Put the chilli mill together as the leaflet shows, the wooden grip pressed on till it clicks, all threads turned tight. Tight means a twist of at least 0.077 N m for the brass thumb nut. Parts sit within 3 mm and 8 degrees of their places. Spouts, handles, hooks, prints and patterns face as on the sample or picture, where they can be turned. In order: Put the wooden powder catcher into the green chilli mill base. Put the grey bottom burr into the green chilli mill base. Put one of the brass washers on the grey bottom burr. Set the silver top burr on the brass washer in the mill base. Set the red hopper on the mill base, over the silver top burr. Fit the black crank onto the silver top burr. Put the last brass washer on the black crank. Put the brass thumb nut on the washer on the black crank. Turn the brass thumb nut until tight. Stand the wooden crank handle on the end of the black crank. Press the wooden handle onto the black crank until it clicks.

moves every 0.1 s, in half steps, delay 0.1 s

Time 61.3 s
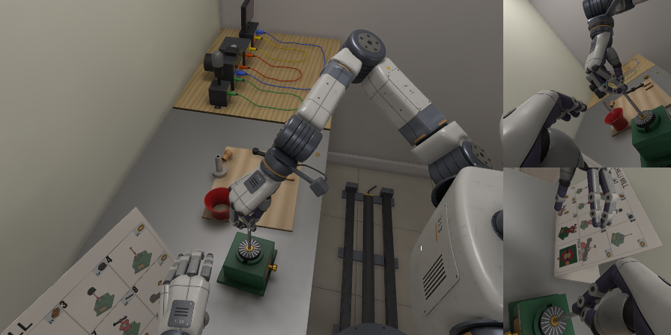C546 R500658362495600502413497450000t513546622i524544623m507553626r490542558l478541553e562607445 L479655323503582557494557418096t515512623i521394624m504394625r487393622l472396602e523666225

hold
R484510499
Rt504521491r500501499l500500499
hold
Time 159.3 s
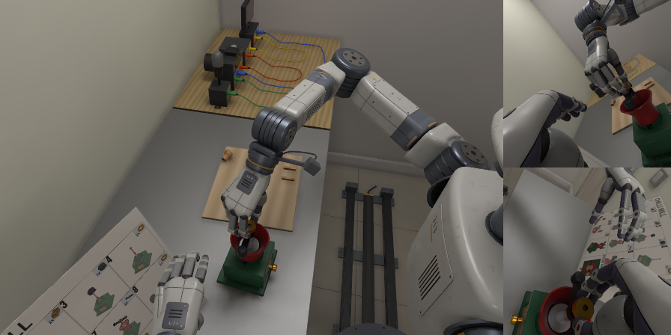C546 R499660362500600500433500426021t514529624i524565625m506564625r490540564l479540557e560618449 L476656323504582557495557418096t515512623i521394624m504394625r487393622l472396602e523666225

R502500498500598500500r500500497l500500498e489436459
R500500498500602500500r500500497l500500498
R500500498502608502500
R500500498502612502500r500501497l500501498e458442406
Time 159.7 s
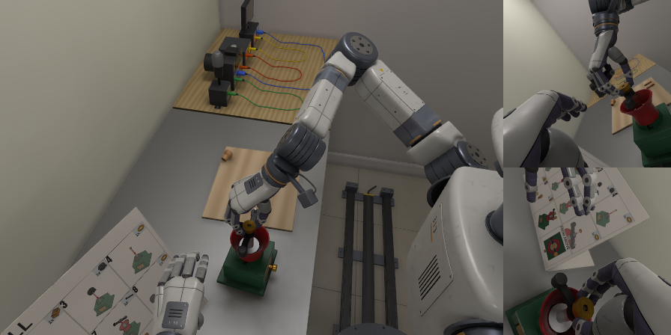C546 R499660362501600499401501486020t514529624i524565626m506564625r490540560l479540555e559605442 L476656323504582557495557418096t515512623i521394624m504394625r487393622l472396602e523666225

R500500498502616500500e458442394
R500500498502616500500e461448387
R498500498502616500500r499501499l500501498
R498500498502616500500e463486401
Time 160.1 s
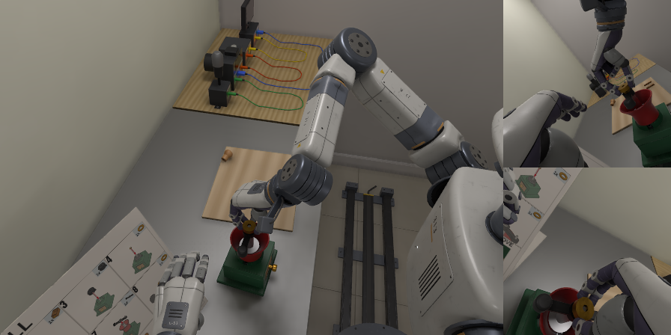C546 R499660362500600499428500569020t514529624i524564626m505564625r490541557l479541552e549593417 L476656323504582557495557418096t515512623i521394624m504394625r487393622l472396602e523666225

R498500498502616498500e470490404
R500500498502602498500t506521493r500501499e484486416
R502500500502562500500t511521494m500489496
R504498499502524500500t516521494i498492497m500487495r500501499
